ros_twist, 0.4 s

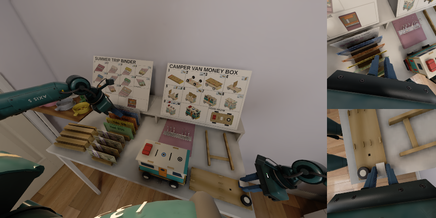R 381 -244 26, 1 47 -88, 100 -2 0, 26. L 468 353 192, 38 -30 -87, -59 -81 2, 16. Base. Head 16 39. Camera 112 24 566, 75 22 -62, 28 -96 0

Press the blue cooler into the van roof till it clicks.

right_twist: {linear: {x: 0.000, y: -0.001, z: 0.008}, angular: {x: 0.00, y: 0.00, z: 0.00}}
right_gripper: {position: 0.000}
left_twist: {linear: {x: 0.000, y: 0.000, z: 0.000}, angular: {x: 0.00, y: 0.00, z: 0.00}}
left_gripper: {position: 0.016}
cmd_vel: {linear: {x: 0.000, y: 0.000}, angular: {z: 0.000}}
head: {pan: 0.00, tilt: 0.00}
